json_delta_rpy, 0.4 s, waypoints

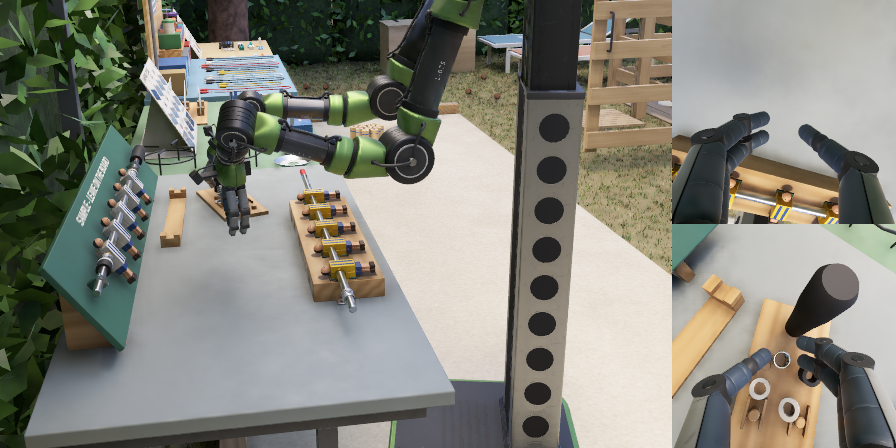R 696 -151 880, 27 -45 -85, -64 -74 19, 27, tips 0 -23 145, 12 22 147, -12 22 147. L 543 302 925, 0 1 -100, 50 -87 -1, 31, tips 0 25 145, 12 -24 147, -12 -23 147. Base. Camera 121 1869 1514, 12 -93 -35, -99 -12 -3

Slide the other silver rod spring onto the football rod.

{"right": {"position": {"x": 0.2, "y": 0.1, "z": -16.6}, "rotation": {"roll": 0.3, "pitch": -0.1, "yaw": -0.3}, "thumb": {"thumb_x": 0.0, "thumb_y": 0.0, "thumb_z": -0.4}, "index": {"index_x": 0.0, "index_y": 0.2, "index_z": 0.1}, "middle": {"middle_x": 0.0, "middle_y": -0.6, "middle_z": -0.4}}, "left": {"position": {"x": 0.6, "y": 0.1, "z": -0.4}, "grip": 0.24, "thumb": {"thumb_x": 0.0, "thumb_y": -0.5, "thumb_z": -0.1}, "index": {"index_x": 0.0, "index_y": 0.4, "index_z": -0.3}, "middle": {"middle_x": 0.0, "middle_y": -0.4, "middle_z": -0.1}}, "base": {"forward": -0.2, "left": 0.0, "turn_left": 0.0}}
